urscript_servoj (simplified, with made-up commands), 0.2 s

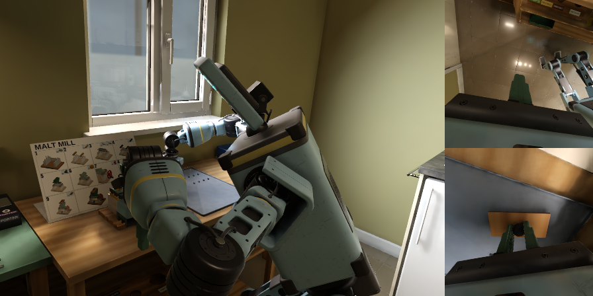R joints 129 53 -111 86 -84 76 -58, 567 -371 31, 0 0 -100, 100 -1 0, 21. L joints 149 85 -97 135 106 -102 20, 339 364 185, 1 0 -100, -52 -85 -1, 0. Torso joints 344. Base. Camera 32 978 627, 20 -94 -28, -97 -23 7
right: servoj([2.2482, 0.9257, -1.9342, 1.5001, -1.4717, 1.3196, -1.0090])
right: rq_move(207)
left: servoj([2.5977, 1.4792, -1.6973, 2.3557, 1.8440, -1.7792, 0.3502])
left: rq_move(255)
set_torso([0.344])
set_base([0.000, 0.000, 0.0000])

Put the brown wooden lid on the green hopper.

right: servoj([2.2580, 0.9284, -1.9298, 1.5039, -1.4682, 1.3321, -1.0084])
right: rq_move(216)
